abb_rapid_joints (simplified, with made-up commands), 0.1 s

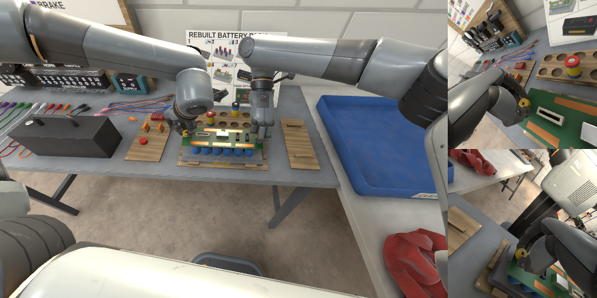R joints 99 36 -89 78 136 -104 -126, 509 -51 105, -1 0 -100, -99 -11 1, 15, tips 9 32 122, 25 61 124, 6 65 124, -13 41 57. L joints 112 70 -108 117 -102 88 -57, 483 194 105, -1 0 -100, -55 -83 0, 15, tips 17 -31 123, 25 -63 125, 6 -62 124, -14 -43 56. Torso joints 548. Base. Head 9 52. Camera 126 11 496, 61 10 -78, 16 -99 0
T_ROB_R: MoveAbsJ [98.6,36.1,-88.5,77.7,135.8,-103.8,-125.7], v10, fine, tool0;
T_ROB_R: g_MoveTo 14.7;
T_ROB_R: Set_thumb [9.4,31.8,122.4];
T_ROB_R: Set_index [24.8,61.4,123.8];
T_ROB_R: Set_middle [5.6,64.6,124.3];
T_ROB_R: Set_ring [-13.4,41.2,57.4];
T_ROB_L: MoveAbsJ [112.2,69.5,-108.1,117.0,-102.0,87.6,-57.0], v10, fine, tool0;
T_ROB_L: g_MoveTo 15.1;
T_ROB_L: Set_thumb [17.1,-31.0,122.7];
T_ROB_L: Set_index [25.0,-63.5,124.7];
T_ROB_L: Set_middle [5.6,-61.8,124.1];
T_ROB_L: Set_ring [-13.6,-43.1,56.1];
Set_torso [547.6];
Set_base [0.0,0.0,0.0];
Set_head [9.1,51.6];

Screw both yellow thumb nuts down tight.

T_ROB_R: MoveAbsJ [98.8,36.0,-88.4,77.8,136.0,-103.5,-125.5], v20, fine, tool0;
T_ROB_R: g_MoveTo 0.1;
T_ROB_R: Set_thumb [26.4,71.8,101.4];
T_ROB_R: Set_index [23.0,43.1,116.0];
T_ROB_R: Set_middle [5.6,43.1,114.1];
T_ROB_R: Set_ring [-13.3,41.4,57.0];
T_ROB_L: MoveAbsJ [112.2,69.3,-108.0,116.7,-101.4,88.4,-55.9], v20, fine, tool0;
T_ROB_L: g_MoveTo 11.0;
T_ROB_L: Set_thumb [17.1,-30.0,122.7];
T_ROB_L: Set_index [25.0,-64.5,124.7];
T_ROB_L: Set_middle [5.6,-62.7,124.1];
T_ROB_L: Set_ring [-13.5,-43.1,56.0];
